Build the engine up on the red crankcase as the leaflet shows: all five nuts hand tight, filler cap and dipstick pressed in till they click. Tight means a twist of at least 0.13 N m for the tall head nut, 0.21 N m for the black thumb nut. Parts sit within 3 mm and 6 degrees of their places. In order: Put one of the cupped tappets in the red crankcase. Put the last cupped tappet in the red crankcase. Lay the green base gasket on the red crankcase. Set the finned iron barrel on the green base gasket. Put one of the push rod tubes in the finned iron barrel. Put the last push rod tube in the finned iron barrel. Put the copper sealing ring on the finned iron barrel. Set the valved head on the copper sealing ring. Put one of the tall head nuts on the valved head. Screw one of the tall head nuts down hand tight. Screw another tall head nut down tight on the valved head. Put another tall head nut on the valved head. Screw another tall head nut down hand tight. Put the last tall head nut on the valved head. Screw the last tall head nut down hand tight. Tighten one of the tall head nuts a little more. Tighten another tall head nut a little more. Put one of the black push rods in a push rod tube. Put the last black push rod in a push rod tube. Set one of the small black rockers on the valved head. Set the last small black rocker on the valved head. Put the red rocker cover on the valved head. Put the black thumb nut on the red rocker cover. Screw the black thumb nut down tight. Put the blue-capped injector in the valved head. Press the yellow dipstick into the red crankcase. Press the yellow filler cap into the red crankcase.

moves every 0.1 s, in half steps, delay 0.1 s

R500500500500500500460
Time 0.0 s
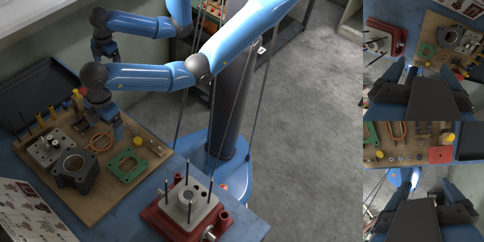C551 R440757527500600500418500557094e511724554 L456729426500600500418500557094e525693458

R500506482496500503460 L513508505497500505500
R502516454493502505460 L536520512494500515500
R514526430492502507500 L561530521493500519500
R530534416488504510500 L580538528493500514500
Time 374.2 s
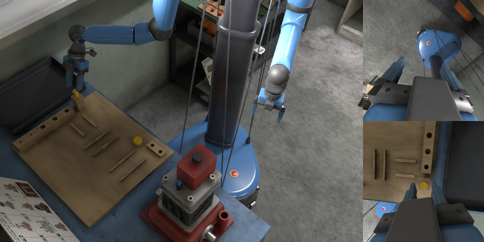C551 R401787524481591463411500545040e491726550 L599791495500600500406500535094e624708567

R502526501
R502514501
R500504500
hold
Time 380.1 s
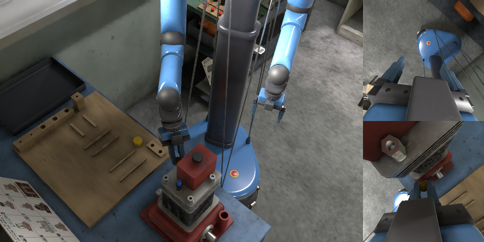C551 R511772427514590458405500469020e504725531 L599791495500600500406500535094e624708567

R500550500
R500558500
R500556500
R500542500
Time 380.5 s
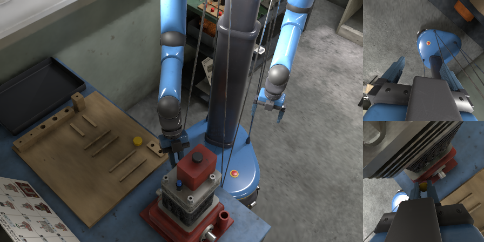C551 R511783427514590458405500469020e504725531 L599791495500600500406500535094e624708567

R499526502
R499512502
hold
hold
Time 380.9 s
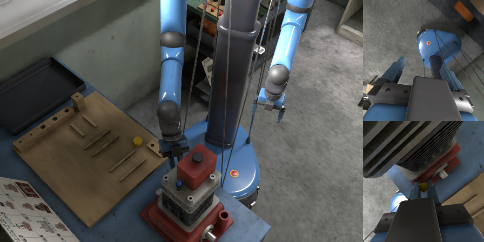C551 R511788427514590458405500469020e504725531 L599791495500600500406500535094e624708567

hold
R500506500
R500514500
R499518502
R499524502
R499526502
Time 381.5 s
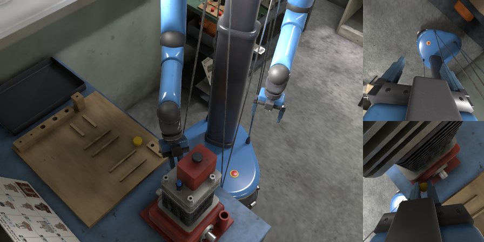C551 R511788427514589457405500469020e504725531 L599791496500600500406500535094e624708567

R500528500
hold
hold
R499518502
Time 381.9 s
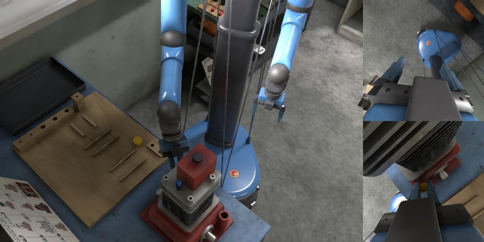C551 R511788427514589456405500469020e504725531 L599791496500600499406500535094e624708567

R499510502
R499502502
R499496502
R500494500
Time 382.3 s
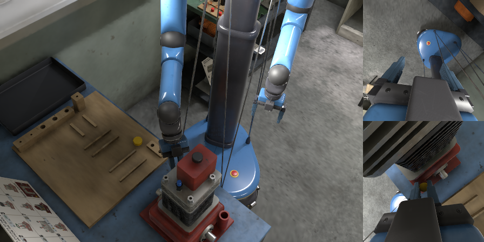C551 R511788427514589457405500469020e504725531 L599791495500600500406500535094e624708567

hold
hold
R500494500500500500516
hold
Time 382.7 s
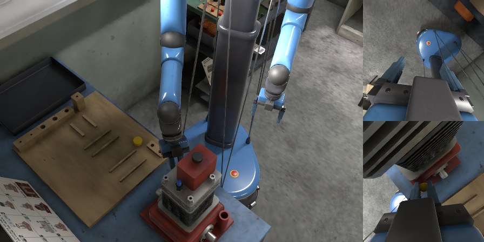C551 R511788427514590458405500469020e504725531 L599791495500600500406500535094e624708567

hold
hold
hold
hold
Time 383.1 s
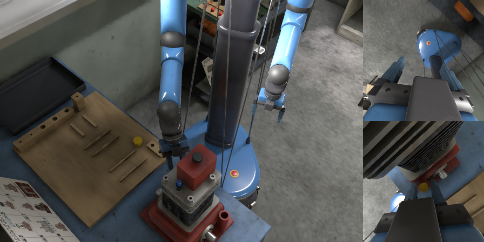C551 R511787426514589458405500469036e504725531 L599791495500600500406500535094e624708567

hold
hold
hold
R495476513
R487454529500498500518
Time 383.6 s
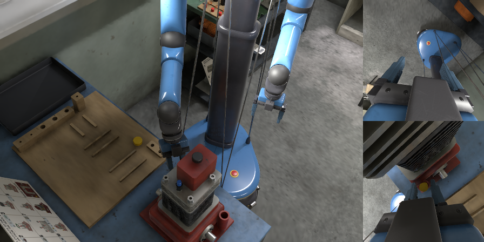C551 R510786428514590458405500469036e504725532 L599791495500600500406500535094e624708567

R469462547
R450482562498498499500
R435498570496496498500
R426508574496496498500
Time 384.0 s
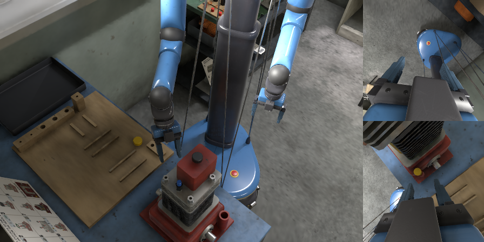C551 R502780438515589457406500467054e504726541 L599791495500600500406500535094e624708567

R424512578496496498500
R425512576496496498500
R425510576496496498500
R425510576496496500500
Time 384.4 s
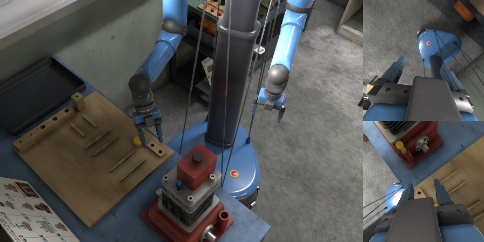C551 R483783457519587455407501463054e507727555 L599791495500600500406500535094e624708567

R423510575497496501500
R424512578498496499500
R425512576498496499500
R426512572498496499500
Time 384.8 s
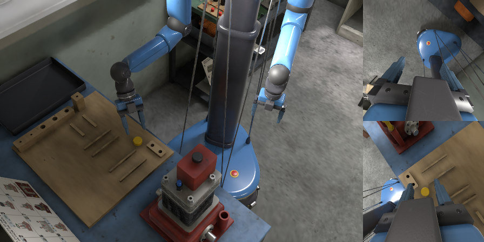C551 R466785473521586453408501460054e510727557 L599791495500600500406500535094e624708567

R440510559498496499500
R458506541
R478504520
hold
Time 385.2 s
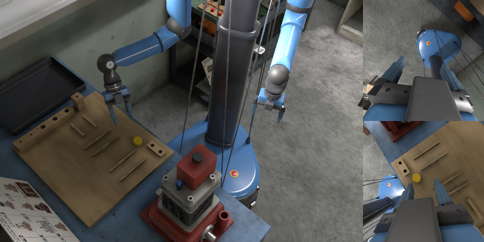C551 R457786482523585452409501459054e510727554 L599791495500600500406500535094e624708567

hold
R500500500500500500500
hold
hold
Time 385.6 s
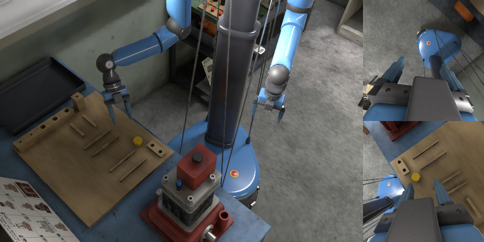C551 R456787482523585452409501459054e509727554 L599791495500600500406500535094e624708567

B501501500
B503507500
B507518500
B512531501
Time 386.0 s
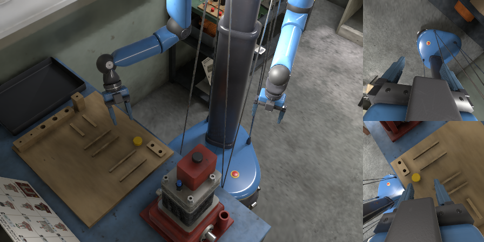C551 R458787481523585452409501459054e512727552 L601791493500600499406500535094e627708564

B517542501
B520550500
B522554500
B522556501
